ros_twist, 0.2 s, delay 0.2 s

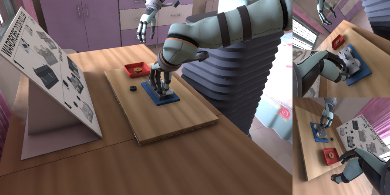R 375 -115 128, 0 0 -100, 95 31 0, 44, tips 12 11 105, 20 68 105, 5 68 105. L 497 137 59, 0 1 -100, 3 100 1, 21, tips 14 -22 105, 21 -55 106, 5 -56 105. Base. Camera 838 569 392, -46 -69 -55, -83 56 0

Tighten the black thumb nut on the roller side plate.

right_twist: {linear: {x: 0.000, y: 0.000, z: 0.000}, angular: {x: 0.00, y: 0.00, z: 0.00}}
right_gripper: {position: 0.044}
right_thumb: {thumb_x: 0.000, thumb_y: 0.000, thumb_z: 0.000}
right_index: {index_x: 0.000, index_y: 0.000, index_z: 0.000}
right_middle: {middle_x: 0.000, middle_y: 0.000, middle_z: 0.000}
left_twist: {linear: {x: -0.006, y: -0.002, z: -0.001}, angular: {x: 0.00, y: 0.01, z: 1.37}}
left_gripper: {position: 0.030}
left_thumb: {thumb_x: -0.005, thumb_y: -0.004, thumb_z: 0.000}
left_index: {index_x: 0.000, index_y: 0.000, index_z: 0.000}
left_middle: {middle_x: 0.000, middle_y: 0.000, middle_z: 0.000}
cmd_vel: {linear: {x: 0.000, y: 0.000}, angular: {z: 0.00}}
